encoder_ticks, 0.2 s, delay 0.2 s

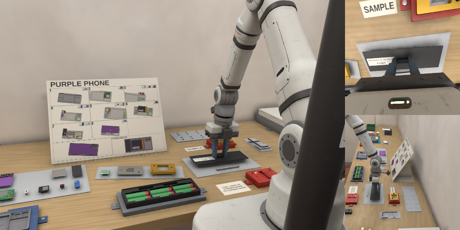R joints 9 36 117 1 26 -8, 521 -69 833, 0 1 -100, -2 -100 -1, 31. Torso joints 502. Camera -317 445 1299, 89 -34 -32, -34 -94 5
2147,2463,3383,2057,2345,1952,31,502

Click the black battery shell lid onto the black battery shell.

2072,2376,3447,2055,2367,2027,21,502
